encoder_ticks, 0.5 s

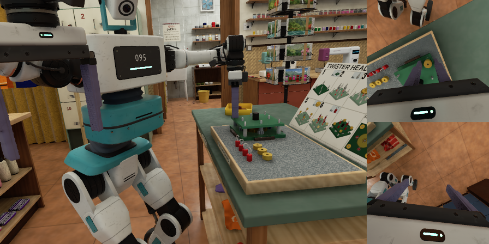R joints -2 109 23 117 -64 99 -147, 330 -386 218, 0 0 -100, 0 -100 0, 128. L joints 88 69 -78 127 -85 98 -99, 352 281 99, 0 0 -100, -38 92 0, 42. Torso joints 271. Base. Camera 707 -564 333, -56 78 -28, 82 57 -6
2021,3289,2311,3375,1325,3171,376,128,3046,2831,1157,3495,1080,3166,922,42,271,0,0,2048

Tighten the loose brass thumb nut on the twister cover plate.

2021,3287,2309,3376,1323,3170,376,128,3050,2829,1149,3491,1081,3164,1661,42,272,0,0,2048
